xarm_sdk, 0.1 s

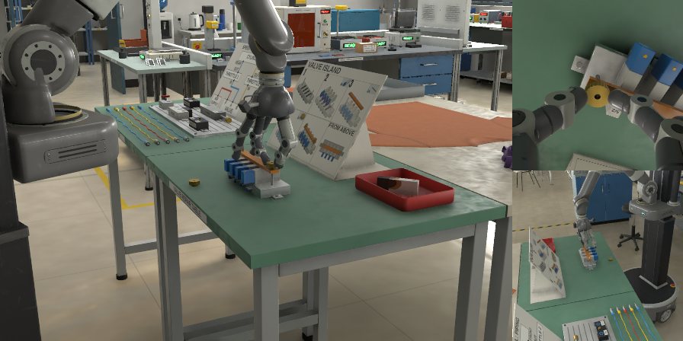R 600 -26 894, 0 0 -100, 1 100 0, 21, tips 0 -23 175, 30 97 175, 0 21 177, -30 97 176. Camera -409 -1048 1289, 65 70 -29, 73 -69 -1
arm.set_servo_cartesian([599.5, -25.9, 893.9, -179.8, -0.1, 179.4])
arm.set_gripper_position(117)
arm.move_thumb(0.0, -22.9, 175.2)
arm.move_index(30.3, 96.9, 175.2)
arm.move_middle(0.0, 21.3, 177.3)
arm.move_ring(-30.3, 97.0, 175.8)

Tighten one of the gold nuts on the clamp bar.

arm.set_servo_cartesian([599.6, -25.9, 894.3, -179.8, -0.1, 151.3])
arm.set_gripper_position(31)
arm.move_thumb(0.0, -15.5, 172.1)
arm.move_index(30.3, 94.5, 176.1)
arm.move_middle(0.0, 7.9, 172.4)
arm.move_ring(-30.3, 97.3, 175.7)
